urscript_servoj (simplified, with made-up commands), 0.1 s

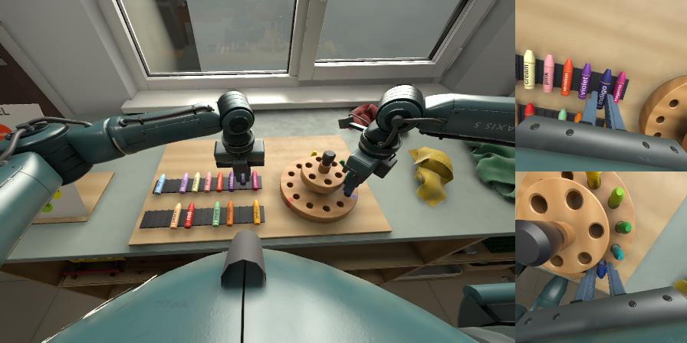R joints 102 62 -109 121 -89 80 19, 386 -253 84, 0 1 -100, 62 -78 0, 21. L joints 78 19 -84 97 74 -91 77, 446 19 60, 9 -1 -100, 0 -100 1, 14. Torso joints 281. Base. Head -3 49. Camera 108 -4 466, 66 -3 -75, -5 -100 0
right: servoj([1.7802, 1.0798, -1.8984, 2.1058, -1.5577, 1.3925, 0.3393])
right: rq_move(205)
left: servoj([1.3567, 0.3278, -1.4683, 1.6970, 1.2882, -1.5967, 1.3469])
left: rq_move(221)
set_torso([0.281])
set_base([0.000, 0.000, 0.0000])
set_head([-0.0508, 0.8497])

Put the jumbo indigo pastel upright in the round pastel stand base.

right: servoj([1.8486, 1.0896, -1.8369, 2.0982, -1.4519, 1.4834, 0.2943])
right: rq_move(187)
left: servoj([1.3870, 0.3358, -1.4802, 1.8063, 1.1959, -1.5925, 1.4231])
left: rq_move(234)
set_torso([0.283])
